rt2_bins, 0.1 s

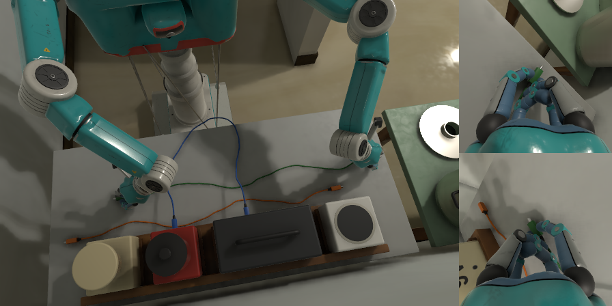R 542 -189 18, 0 -66 -75, 1 75 -66, 0, tips 0 15 98, 11 0 124, 0 -15 75, -10 0 124. L 541 548 22, 0 66 -75, -1 75 66, 0, tips 0 -15 98, 11 0 124, 0 16 75, -9 0 123. Base. Camera 744 79 840, -33 6 -94, 16 99 1

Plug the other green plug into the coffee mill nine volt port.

0 127 128 139 128 129 139 255 128 128 128 128 128 128 128 128 128 128 128 128 127 118 138 128 129 114 254 128 128 128 128 128 128 128 128 128 128 128 128 128 128 128
